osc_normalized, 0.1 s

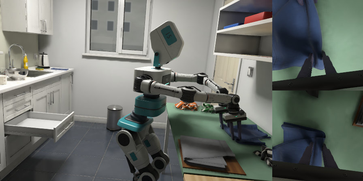R 657 -45 818, 22 9 -97, -89 -39 -24, 32. L 581 122 819, 22 9 -97, -89 -39 -23, 32. Base. Camera 603 -1514 1353, -41 89 -20, 90 43 7

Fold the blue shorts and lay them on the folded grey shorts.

[0.004, 0.003, 0.001, 0.002, -0.011, 0.000, 0.65, 0.003, 0.003, 0.001, -0.001, -0.012, -0.001, 0.64, 0.000, 0.000, 0.000]
